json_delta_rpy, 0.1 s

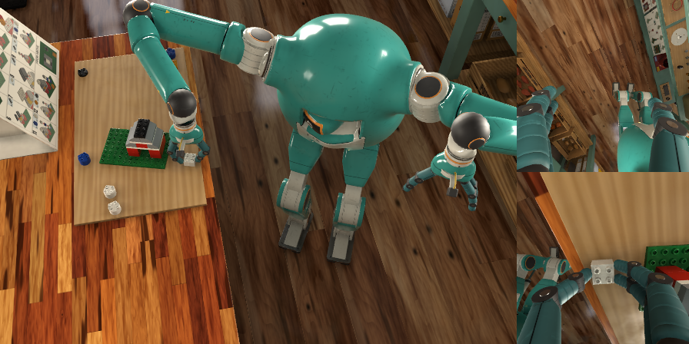R 306 -366 835, 0 -4 -100, 19 -98 4, 29, tips 0 -24 146, 12 23 147, -12 23 147. L 371 296 1032, 1 0 -100, 0 -100 0, 126, tips 0 75 145, 12 -74 147, -12 -74 147. Base. Camera 1152 112 2158, -53 -17 -83, -29 96 -1

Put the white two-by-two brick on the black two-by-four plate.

{"right": {"grip": 0.20, "thumb": {"thumb_x": 0.0, "thumb_y": 5.8, "thumb_z": -1.2}, "index": {"index_x": 0.0, "index_y": -4.2, "index_z": -1.0}, "middle": {"middle_x": 0.0, "middle_y": -3.9, "middle_z": -1.0}}}
